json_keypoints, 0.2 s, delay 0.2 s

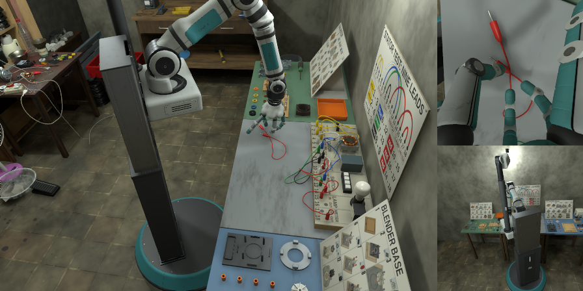R 500 20 60, -4 11 -99, 43 -90 -11, 36, tips 0 -26 147, 109 -35 133, 15 21 146, -15 21 146, -113 -37 129. Base. Camera -13 -1097 1017, 17 74 -66, 96 -28 -7
{"arm": {"points": [504.4, 6.8, 179.6, 487.5, 44.7, 63.6, 511.6, -5.4, 57.2], "thumb": [0.0, -26.0, 146.6], "index": [109.0, -35.1, 132.7], "middle": [15.3, 21.5, 146.5], "ring": [-15.1, 20.7, 146.5], "little": [-112.7, -36.5, 129.1]}, "base": [0.0, 0.0, 0.000]}

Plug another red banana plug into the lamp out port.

{"arm": {"points": [503.0, 10.2, 172.5, 488.1, 51.1, 57.2, 507.3, -1.2, 49.9], "thumb": [0.0, -26.4, 146.3], "index": [112.8, -36.3, 128.9], "middle": [15.5, 21.5, 146.4], "ring": [-15.1, 20.8, 146.4], "little": [-112.8, -36.5, 129.0]}, "base": [0.1, 0.1, 0.000]}
